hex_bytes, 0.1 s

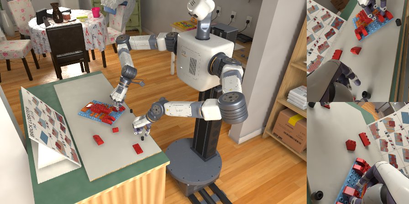R -211 837 1110, -18 98 10, -44 1 -90, 3, tips 15 33 124, 16 58 125, 7 45 63, -10 43 56, -22 42 51. L -65 833 885, 0 100 0, 96 0 -28, 16, tips 15 -25 125, 16 -69 125, 6 -43 74, -10 -40 66, -21 -39 60. Base. Camera 888, 0 58 81, 100 1 0

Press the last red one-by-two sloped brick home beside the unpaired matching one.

7F6801815800800800FFF800800800800800800800800800800800800800800800800800800800800800D44800800800800800800800800800800800800800800800800800800
